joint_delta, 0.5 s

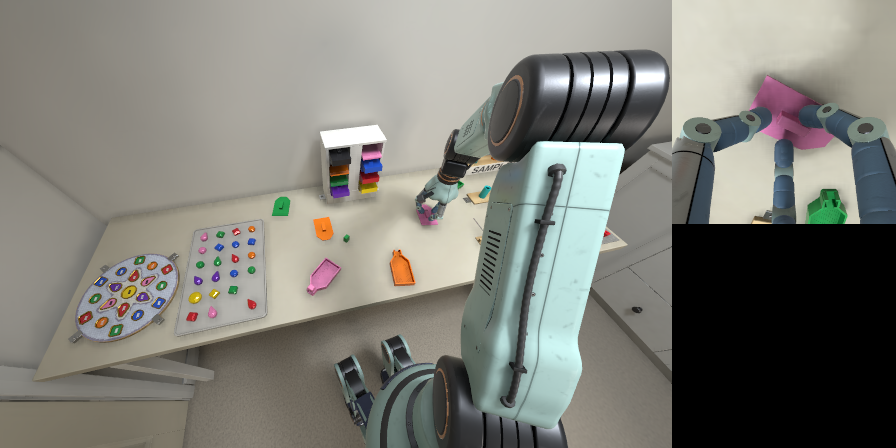R joints 35 27 99 10 46 -23, 397 -292 31, 1 0 -100, 95 -32 1, 28, tips 0 -21 147, 20 12 147, -19 11 147. Torso joints 170. Base. Camera 49 182 612, 57 -22 -79, -37 -93 0

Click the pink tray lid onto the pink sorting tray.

R499507503502489498472t500511500i491495500m510495500 B500500500
